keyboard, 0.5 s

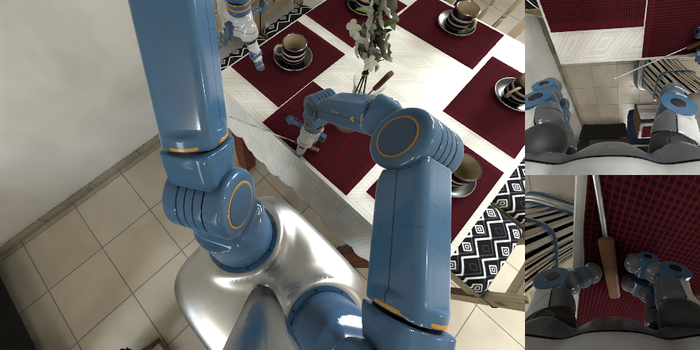R 153 738 401, -1 100 0, 56 0 83, 24, tips 0 -24 107, 15 23 109, -15 22 109. L -57 513 589, 0 100 0, 68 0 -73, 115, tips 0 72 116, 15 -71 117, -15 -71 117. Camera 754, 0 93 36, 100 0 0

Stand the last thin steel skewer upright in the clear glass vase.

R> f2 s1 q3 x8 thumb 0 4 0 index 0 -5 1 middle 0 -5 0
